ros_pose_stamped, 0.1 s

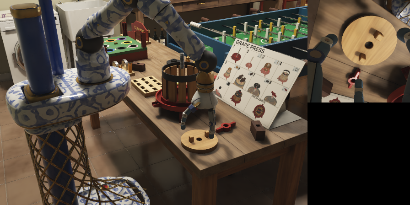R 312 -446 93, 0 0 -100, 7 100 0, 117, tips 0 -49 155, 64 37 147, -66 38 147. Base. Camera -315 -1265 707, 41 79 -45, 88 -48 -4
pose: {position: {x: 0.3119, y: -0.4458, z: 0.0928}, orientation: {x: -0.033, y: -0.999, z: -0.002, w: 0.000}}
gripper: {position: 0.1166}
thumb: {thumb_x: 0.0000, thumb_y: -0.0492, thumb_z: 0.1551}
index: {index_x: 0.0640, index_y: 0.0369, index_z: 0.1466}
middle: {middle_x: -0.0657, middle_y: 0.0379, middle_z: 0.1465}
base: {forward: 0.0000, left: 0.0000, turn_left: 0.000}

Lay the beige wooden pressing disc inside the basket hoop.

gripper: {position: 0.1060}
thumb: {thumb_x: 0.0000, thumb_y: -0.0394, thumb_z: 0.1545}
index: {index_x: 0.0618, index_y: 0.0356, index_z: 0.1466}
middle: {middle_x: -0.0617, middle_y: 0.0354, middle_z: 0.1464}
base: {forward: -0.0002, left: 0.0001, turn_left: 0.000}
